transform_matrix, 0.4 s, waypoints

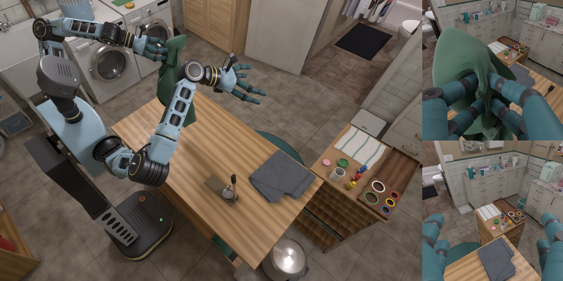R 524 -468 760, 78 -49 -38, -53 -85 1, 112, tips 19 -66 131, 19 66 131, -19 66 131, -19 -66 131. L 492 -29 667, 64 -64 -43, -70 -71 0, 1, tips 19 -2 129, 19 -19 129, -19 -14 132, -19 3 131. Base. Camera -21 -810 1334, 41 40 -82, 70 -71 1
right matrix: 0.324 -0.529 0.785 0.524 -0.195 -0.849 -0.491 -0.468 0.926 0.006 -0.378 0.760; gripper: 0.112; thumb: 0.019 -0.066 0.131; index: 0.019 0.066 0.131; middle: -0.019 0.066 0.131; ring: -0.019 -0.066 0.131
left matrix: 0.306 -0.702 0.643 0.492 -0.297 -0.712 -0.636 -0.029 0.904 0.004 -0.427 0.667; gripper: 0.001; thumb: 0.019 -0.002 0.129; index: 0.019 -0.019 0.129; middle: -0.019 -0.014 0.132; ring: -0.019 0.003 0.131
base: 0.000 0.000 0.000

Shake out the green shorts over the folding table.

right matrix: 0.324 -0.529 0.785 0.524 -0.196 -0.849 -0.491 -0.468 0.926 0.006 -0.378 0.760
left matrix: 0.304 -0.702 0.644 0.492 -0.296 -0.712 -0.636 -0.028 0.905 0.003 -0.425 0.668; gripper: 0.000; thumb: 0.019 -0.022 0.115; index: 0.019 0.012 0.113; middle: -0.019 0.025 0.106; ring: -0.019 -0.030 0.104
